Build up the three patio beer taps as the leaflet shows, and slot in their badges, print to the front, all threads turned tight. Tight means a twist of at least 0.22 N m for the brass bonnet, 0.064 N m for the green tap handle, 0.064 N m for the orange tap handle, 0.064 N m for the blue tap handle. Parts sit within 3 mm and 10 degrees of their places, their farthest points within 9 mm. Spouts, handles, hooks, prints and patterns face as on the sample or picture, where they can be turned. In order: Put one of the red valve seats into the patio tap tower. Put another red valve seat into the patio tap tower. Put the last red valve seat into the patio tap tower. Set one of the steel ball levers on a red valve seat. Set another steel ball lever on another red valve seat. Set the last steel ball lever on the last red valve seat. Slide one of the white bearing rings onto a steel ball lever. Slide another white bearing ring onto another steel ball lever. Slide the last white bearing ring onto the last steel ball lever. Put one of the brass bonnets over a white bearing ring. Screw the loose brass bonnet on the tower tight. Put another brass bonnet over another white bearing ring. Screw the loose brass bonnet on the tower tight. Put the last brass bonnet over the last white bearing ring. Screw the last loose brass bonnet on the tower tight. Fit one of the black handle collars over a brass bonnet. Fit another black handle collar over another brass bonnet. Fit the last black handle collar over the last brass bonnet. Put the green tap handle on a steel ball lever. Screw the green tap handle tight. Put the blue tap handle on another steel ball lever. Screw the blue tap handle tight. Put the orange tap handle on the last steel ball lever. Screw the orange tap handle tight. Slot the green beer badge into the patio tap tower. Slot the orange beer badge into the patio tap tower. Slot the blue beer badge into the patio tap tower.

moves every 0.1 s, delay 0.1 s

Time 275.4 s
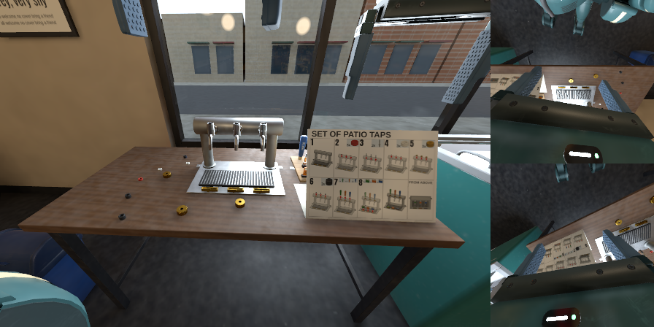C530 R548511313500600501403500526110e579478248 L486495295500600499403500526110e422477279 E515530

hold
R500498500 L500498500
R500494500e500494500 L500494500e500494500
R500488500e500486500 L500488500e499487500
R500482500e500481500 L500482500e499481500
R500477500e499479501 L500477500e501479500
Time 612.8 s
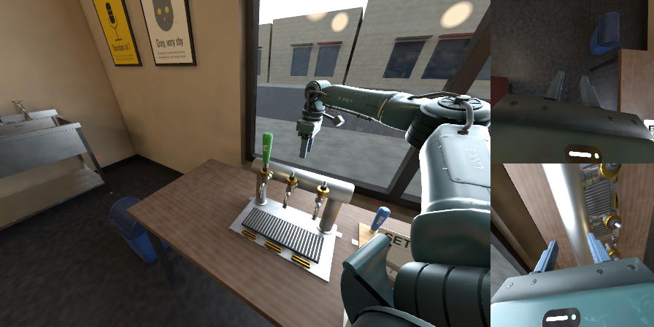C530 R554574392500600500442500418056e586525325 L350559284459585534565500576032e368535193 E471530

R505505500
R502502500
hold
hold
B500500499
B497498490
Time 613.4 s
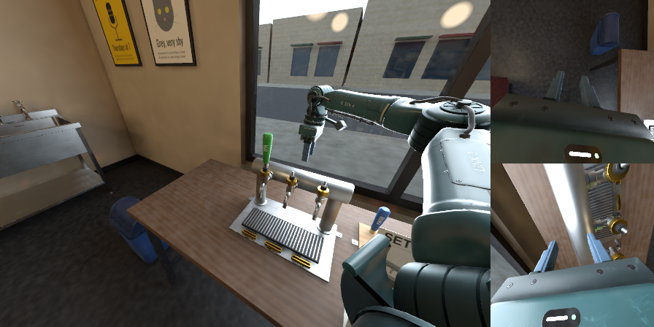C530 R555576393500600500442500418056e587526325 L350559284459585534565500576032e368535193 E471530

B491495473
B485491455
B481489443
B479488439
B480489442
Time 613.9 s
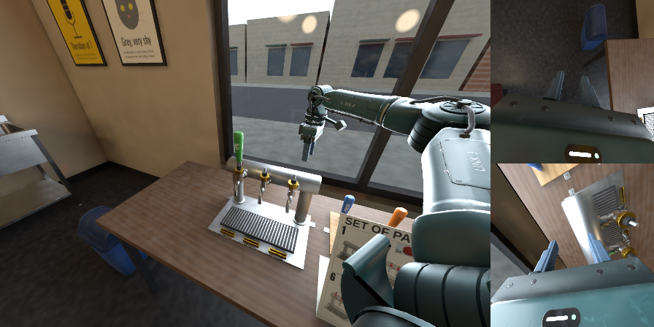C530 R555576392500600500442500419056e587526324 L350559284459585534565500576032e368535193 E471530

R499499499 B484491451
B489494466
B495497484
hold
hold
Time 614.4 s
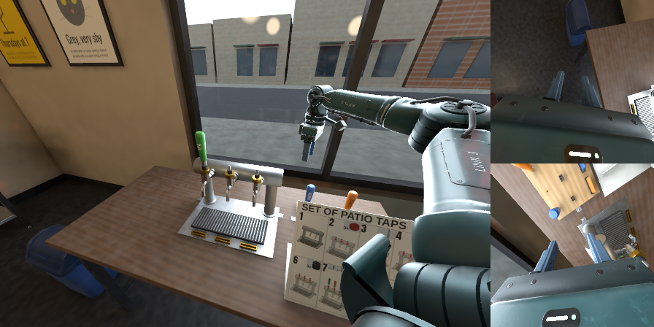C530 R555576392500600500442500418056e587526325 L350559284459584534565501576032e368535193 E470530

hold
hold
hold
hold
hold
R501501500500498500496
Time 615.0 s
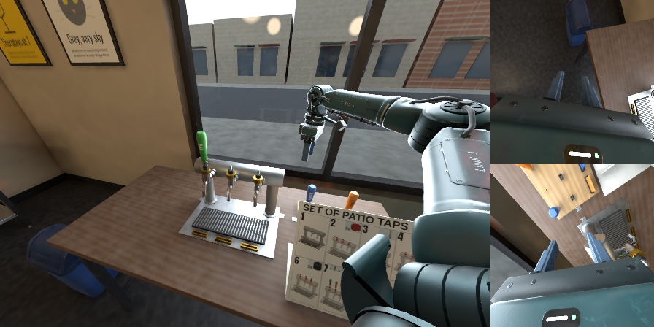C530 R555576392500600500442500418056e587526324 L350559284459585534565500576032e368535193 E471530

R502502501500495500500
R503504502500490500500e502509501
R504507502500486500500e502509501
R506509502500483500500
R506508503500481500500
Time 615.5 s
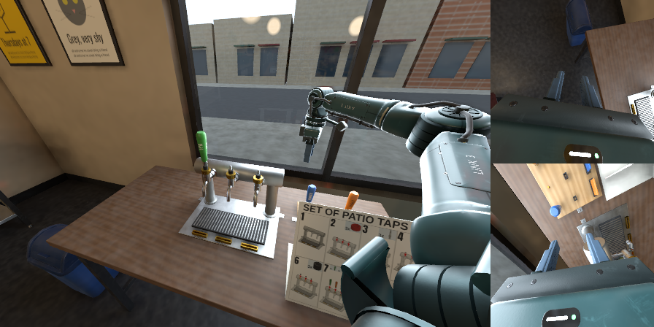C530 R557578393500600500457500410052e588529325 L350559284459585534565500576032e368535193 E471530

R506508502500481500500
R506509502500481501500
R506509503500481501500
R505508503500481500500
R505508502500481500500
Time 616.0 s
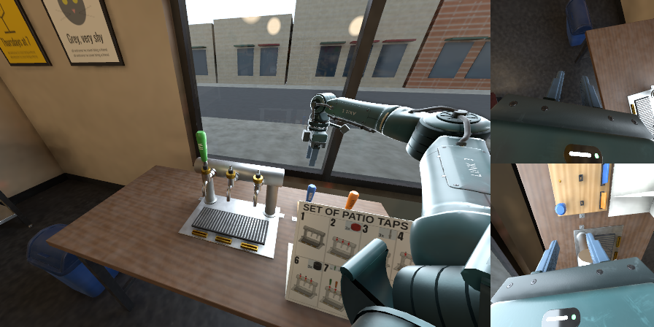C530 R560582395500600500491500400052e588531325 L350559284459585534565500576032e368535193 E471530

R505508502500480500500
R506508502500480500500
R505508502500481500500
R505508503500481500500
R505508503500481500500
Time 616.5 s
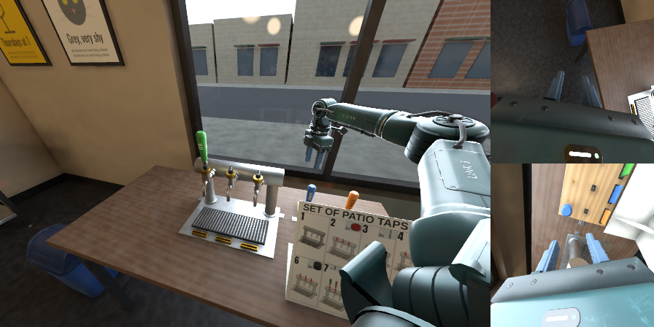C530 R563587396500600500528500404052e589533325 L350559284459585534565500576032e368535193 E471530

R505508502500481500500
R505507502500481500500
R505508502500481500500
R505508502500481500500
R505508502500481500500e500500500
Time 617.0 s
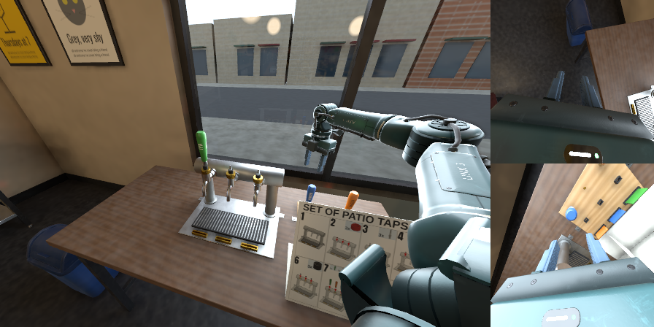C530 R566591397500600500560500420052e589535326 L350559284459585534565500576032e368535193 E471530

R505508501500481500500e500499500
R504508501500481501500
R504508501500481501500
R504509501500481500500
R504509502500481500500
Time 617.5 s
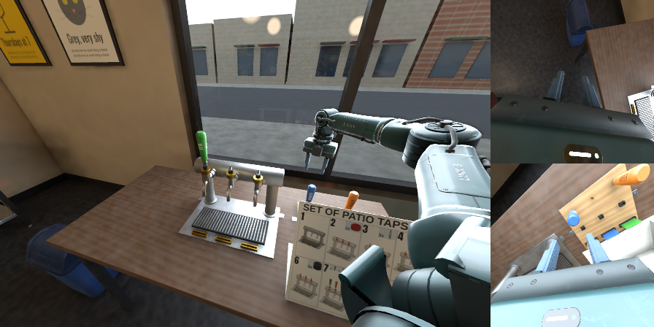C530 R568596398500600500584500446052e589536326 L350559284459585534565500576032e368535193 E471530

R504509502500481500500
R504510501500481500500
R504510501500481500500
R503510501500481500500
R502510501500481500500
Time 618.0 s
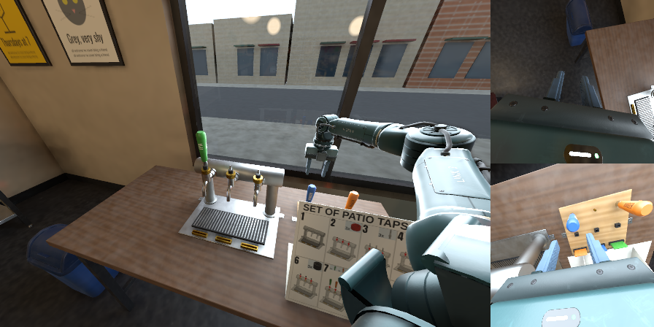C530 R570601398500600500598500479052e589538326 L350559284459585534565500576032e368535193 E471530

R502511501500481500500
R502512501500481501500
R502512501500481501500
R502511500500483500500
R501510500500486500500
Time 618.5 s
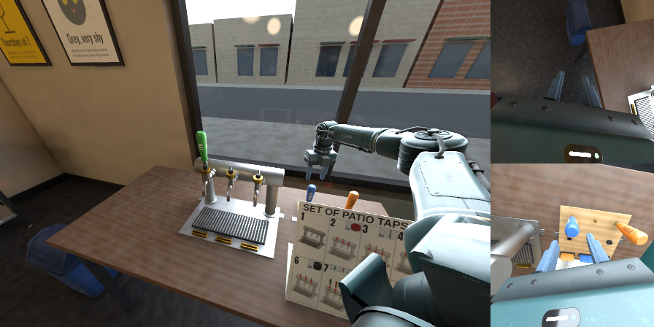C530 R571607399500600500599500515052e588540327 L350559284459585534565500576032e368535193 E471530

R500512500500492500500
R500513500
hold
R500502500
hold
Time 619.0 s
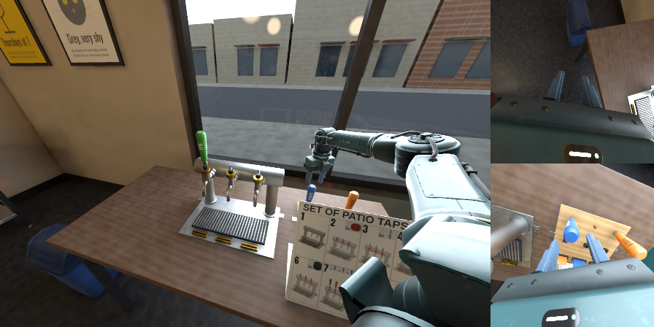C530 R571612399500600500597500525052e588542327 L350559284459585534565500576032e368535193 E471530

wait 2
R499501501
R498503502
R499507502
R500511501
R500514500
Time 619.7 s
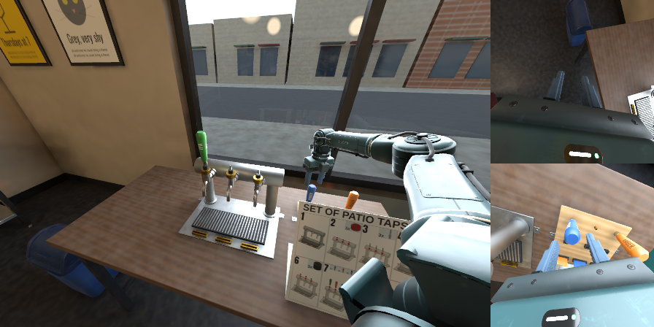C530 R571614399500600500597500525052e586543328 L350559284459585534565500576032e368535193 E471530

R500514500
R500514500
R500513500
R500511500e496502502
R500509500e496499502
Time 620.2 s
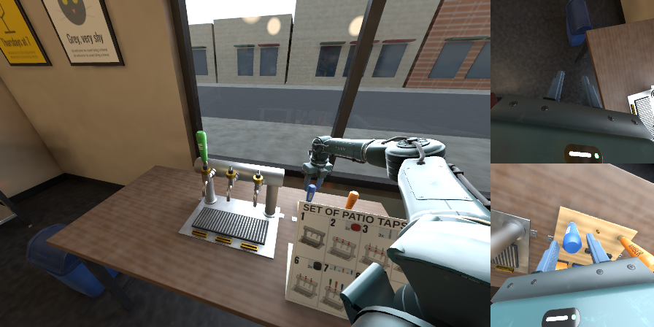C530 R571622399500600499597500525052e585545329 L350559284459585534565500576032e368535193 E471530

Re499500501
hold
R500500500
hold
R500500500500500500471
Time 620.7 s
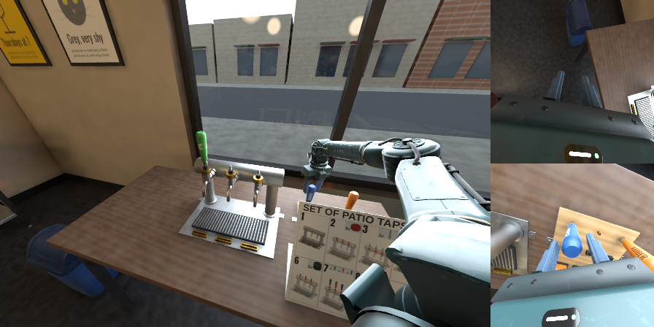C530 R571624399500600500597500525052e584546329 L350559284459585534565500576032e368535193 E471530

R500500500
hold
hold
hold
hold
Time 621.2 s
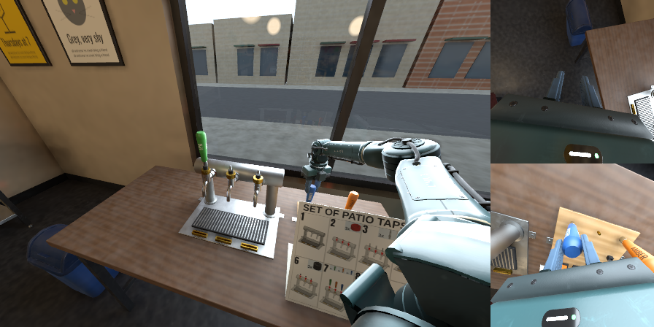C530 R571624399500600500597500525033e585546329 L350559284459585534565500576032e368535193 E471530

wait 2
R500494500
R500486500
R499475500
R497466498
R491457494
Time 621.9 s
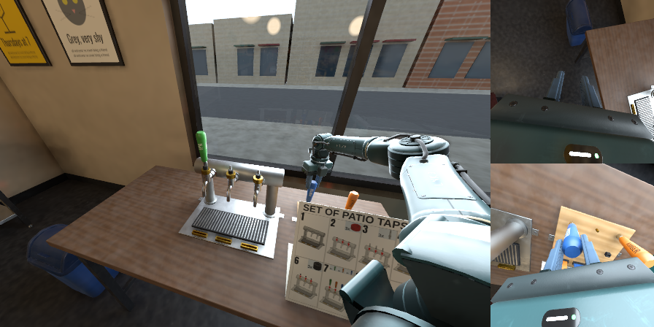C530 R570614399500600500597500525033e587542328 L350559284459585534565500576032e368535193 E471530

R485452490
R481452487
R478453485
R475454485e503484494
R473456485
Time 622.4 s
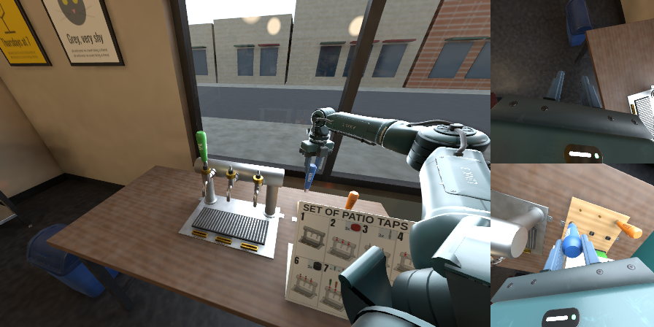C530 R560588392500600500597500524033e591534324 L350559284459585534565500576032e368535193 E471530

R470457484
R468459484
R466461485500499500500
R463463486
R460465487
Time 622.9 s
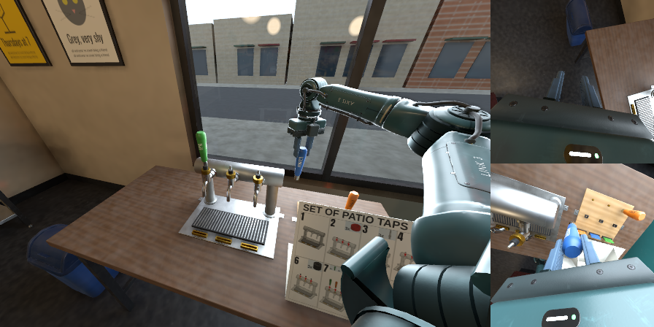C530 R542566384500600500597500525033e587527325 L350559284459585534565500576032e368535193 E471530

R458467487e478479507
R457470488e475479507
R455473489e472480507
R454478490e469482507
R456482491
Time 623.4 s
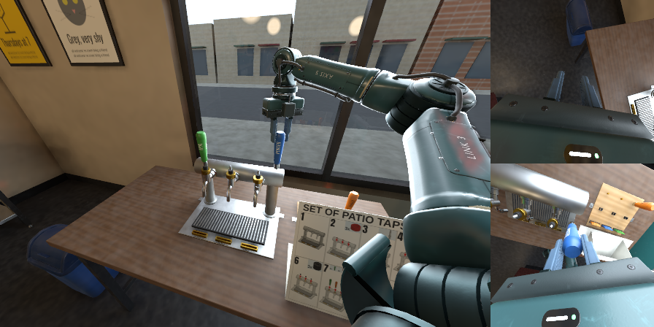C530 R519551377500600500597500525033e572516329 L350559284459585534565500576032e368535193 E471530

R465489494
R475496496
R487505498
R496510500
R500508500
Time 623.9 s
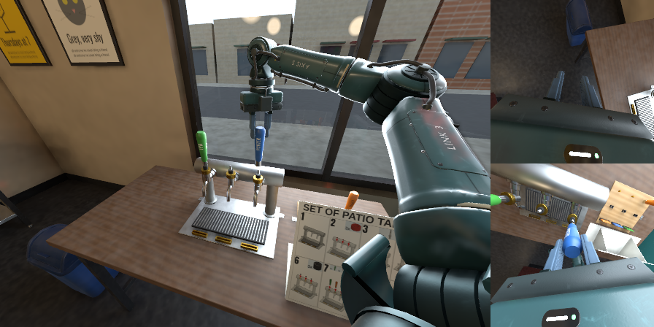C530 R507550375500600500597500525033e565514331 L350559284459585534565500576032e368535193 E471530

hold
hold
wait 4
R501501500
R502502500
R502504500
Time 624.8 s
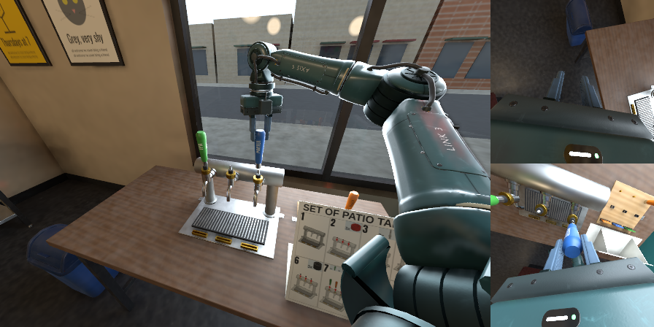C530 R507551375500600500597500525033e565514331 L350559284459585534565500576032e368535193 E471530

R501506500
R500510500
R500513500
R500511500
R500507500
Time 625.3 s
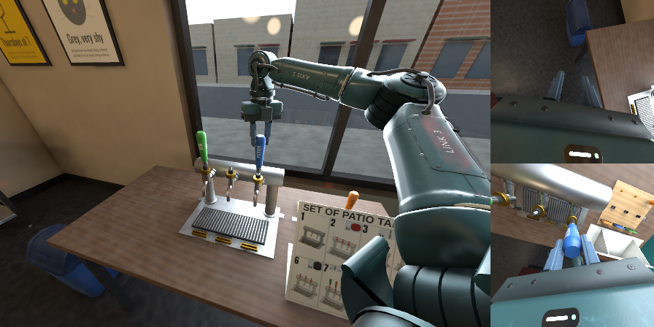C530 R507556375500600500597500525033e567516331 L350559284459585534565500576032e368535193 E471530

hold
R500504500
hold
hold
R500504500500521500500
R500504500500541500500
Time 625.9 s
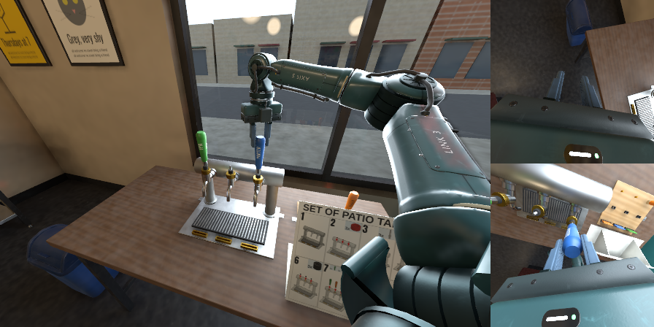C530 R507556375500600500599500514033e567516331 L350559284459585534565500576032e368535193 E471530

R500504500500549500500e500494498
R500504500500550499500
R500504499500551499500
R500503500500551499500
R500503500500551499500
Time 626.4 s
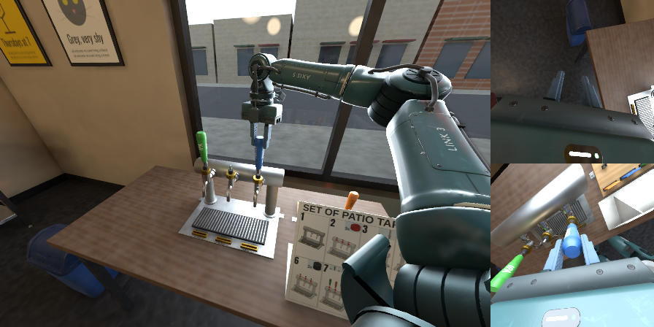C530 R507556375500600500571500430033e567514330 L350560284459584534565500576032e368535193 E471530

R500503500500550499500
R500503500500550499500e498493497
R500503500500551499500
R500503500500551499500
R500503500500547499500
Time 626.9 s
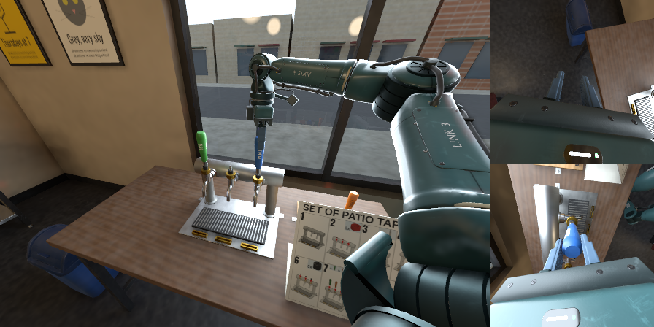C530 R508556375499600500486500401033e566511329 L350559284459585534565500576032e368535193 E471530

R499502500500530499500
hold
hold
hold
R500503501499500500517
hold
